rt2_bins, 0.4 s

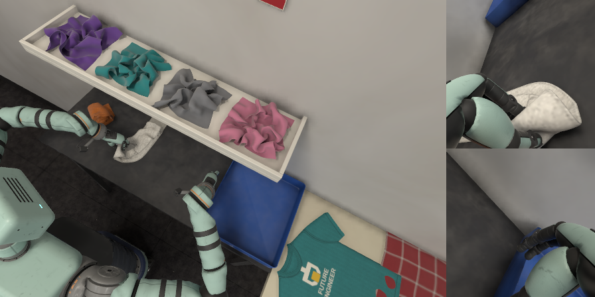R 556 -338 906, 9 0 -100, 100 -1 9, 68, tips 12 -1 105, 18 79 105, 3 79 105. L 542 64 838, 1 -2 -100, -54 84 -3, 8, tips 12 -23 106, 18 -43 106, 4 -43 106. Base. Camera 280 -426 1776, 45 11 -89, 45 -89 12

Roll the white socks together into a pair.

0 128 128 128 128 128 128 41 128 128 128 128 128 128 128 128 128 130 125 134 166 152 131 255 128 128 128 128 129 128 128 128 128 128 128 128
